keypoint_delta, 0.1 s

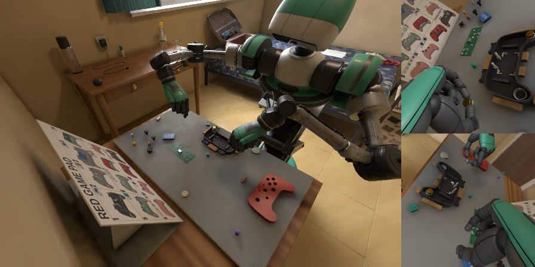R -88 448 634, 0 100 0, 60 0 -80, 16, tips 15 25 125, 15 68 125, 6 44 75, -9 40 66, -22 39 59. L 140 487 455, 0 100 0, 100 0 3, 5, tips 18 -32 107, 18 -60 109, 7 -44 67, -10 -41 59, -22 -40 53. Base. Camera 564, -1 67 74, 100 2 0

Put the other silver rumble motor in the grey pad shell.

R500500500t500500500i500500500m501500500r500500501l500500500 L504505546496501500506501501t500496498i501505498m500500500r500500501l500501500 B500500500
